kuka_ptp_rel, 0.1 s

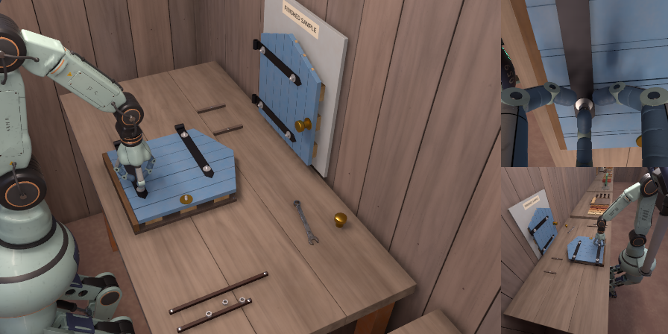R joints -1 -7 138 -1 39 37, 265 6 65, 0 0 -100, 82 -57 0, 22, tips 0 -19 132, 17 9 132, -17 9 133. Torso joints 207. Base. Camera 51 -1123 1070, 35 68 -65, 89 -45 2

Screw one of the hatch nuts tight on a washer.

PTP_REL {A1 0.73, A2 -0.11, A3 -0.11, A4 0.18, A5 0.22, A6 -0.35}
GRIP(21.9)
